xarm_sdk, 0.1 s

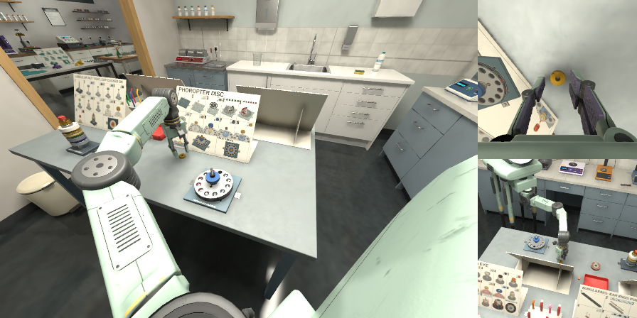R 871 -160 40, 0 0 -100, -10 99 0, 44. Base. Head -34 40. Camera 226 -48 492, 63 -43 -64, -56 -83 0
arm.set_servo_cartesian([871.3, -160.2, 40.0, -179.8, 0.2, -174.0])
arm.set_gripper_position(313)
base.move(0.0, 0.0, 0.0)
head.move(-34.4, 40.1)

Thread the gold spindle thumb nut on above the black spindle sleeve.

arm.set_servo_cartesian([870.4, -159.7, 26.0, -179.9, 0.1, -174.0])
base.move(-0.2, -0.1, 0.0)
